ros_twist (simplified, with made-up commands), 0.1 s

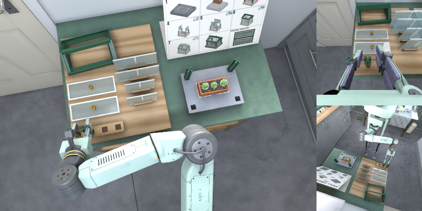R 654 336 172, 71 7 -70, 10 -100 0, 35. Base. Camera 519 84 1035, 22 -2 -98, -8 -100 1

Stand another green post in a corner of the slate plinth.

twist: {linear: {x: -0.002, y: 0.006, z: 0.001}, angular: {x: 0.00, y: 0.00, z: 0.00}}
gripper: {position: 0.035}
cmd_vel: {linear: {x: 0.000, y: 0.000}, angular: {z: 0.00}}
